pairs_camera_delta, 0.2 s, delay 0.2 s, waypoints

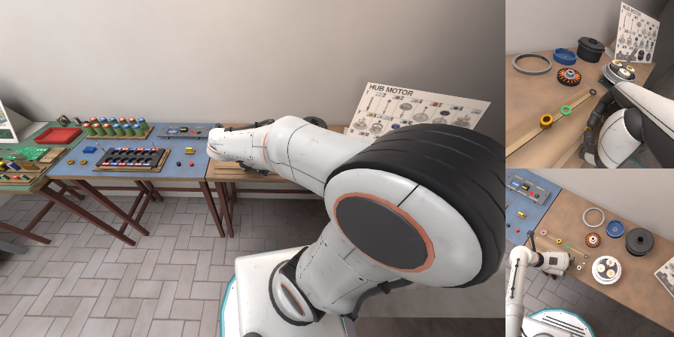R 7 -4 750, -10 46 88, 93 -27 25, 0, tips 25 51 155, 26 80 157, 9 61 97, -13 57 87, -29 57 78. Base. Head -9 49. Camera 1415, 0 -66 -75

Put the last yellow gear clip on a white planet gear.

position x=+12 y=-19 z=-20 rotation rx=+0.1 ry=+0.0 rz=-0.7 thumb thumb_x=+1 thumb_y=+7 thumb_z=-3 index index_x=+1 index_y=-6 index_z=-3 middle middle_x=+0 middle_y=+1 middle_z=-7 ring ring_x=-1 ring_y=+2 ring_z=-6 little little_x=-1 little_y=+2 little_z=-5 | base forward=+1 left=+0 turn_left=+0.0 | head pan=+0.4 tilt=+0.4
